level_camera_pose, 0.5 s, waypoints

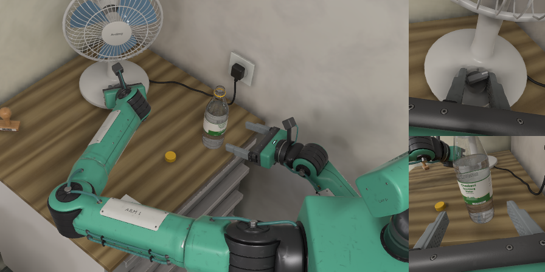R 196 1178 1028, -80 25 54, 56 1 83, 91. L -150 1210 1219, -28 51 81, 94 0 33, 31. Camera 2150, 6 75 65, 100 -8 0
R549794507420525554556501583091 L463803555472551581594500533031

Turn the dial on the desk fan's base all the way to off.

L463802555452552571583499556027
